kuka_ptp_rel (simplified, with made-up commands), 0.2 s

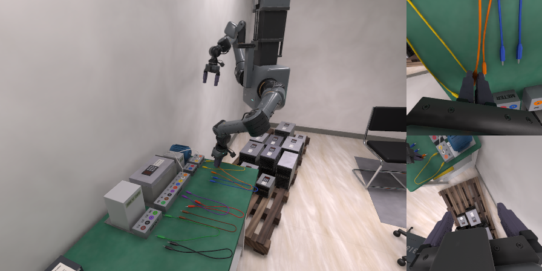R joints -1 141 47 138 -53 48 146, 313 -185 483, 18 5 -98, 61 -79 7, 94. L joints 80 56 -115 125 -53 -26 92, 352 214 57, 14 -14 -98, 85 53 5, 10. Torso joints 510. Base. Camera 605 1297 817, -14 -88 -45, -99 17 -2

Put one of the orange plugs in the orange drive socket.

R: PTP_REL {A1 0.07, A2 -0.02, A3 -0.10, A4 -0.05, A5 -0.11, A6 0.03, A7 -0.19}
L: PTP_REL {A1 1.44, A2 8.91, A3 -0.55, A4 4.27, A5 6.77, A6 -2.18, A7 -23.25}
L: GRIP(0.4)
